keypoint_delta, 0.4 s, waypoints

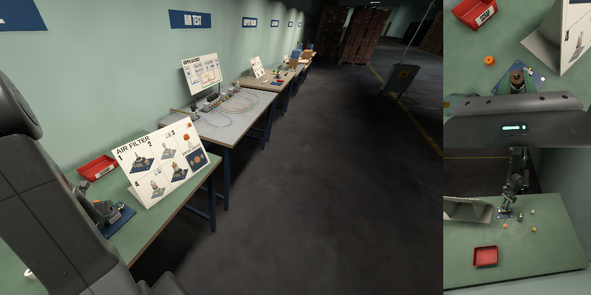R -463 582 414, -15 71 69, 98 0 21, 25. Base. Camera 677, 0 58 81, 100 0 0

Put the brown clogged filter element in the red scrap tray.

R496423505525500504475500494 B500500500
